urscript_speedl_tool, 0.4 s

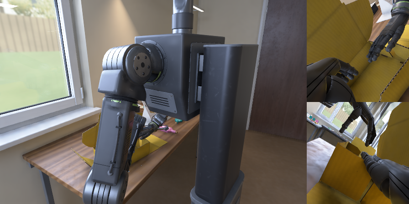R -69 531 889, -26 86 -44, -70 -48 -53, 22, tips 44 89 61, 22 121 80, 3 127 89, -15 122 81, -33 102 72. L -123 445 754, -5 99 10, 51 11 -85, 80, tips 13 7 104, 18 -86 105, 3 -86 105, -10 -86 102, -23 -85 87. Base. Camera 552, 0 29 96, 100 1 0

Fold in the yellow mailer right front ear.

speedl(in_tool([0.000, 0.000, 0.000, 0.00, 0.00, 0.00]), a=5) # right
rq_move(149) # right
set_thumb([0.006, -0.005, 0.000]) # right
set_index([0.000, 0.000, 0.000]) # right
set_middle([0.000, 0.000, 0.000]) # right
set_ring([0.000, 0.000, 0.000]) # right
set_little([0.000, 0.000, 0.000]) # right
speedl(in_tool([0.091, -0.054, -0.065, 0.36, 0.09, 0.49]), a=5) # left
rq_move(3) # left
set_thumb([0.000, 0.000, 0.000]) # left
set_index([0.000, 0.000, 0.000]) # left
set_middle([0.000, 0.000, 0.000]) # left
set_ring([0.000, 0.000, 0.000]) # left
set_little([0.000, 0.000, 0.000]) # left
set_base([0.000, 0.000, 0.000])
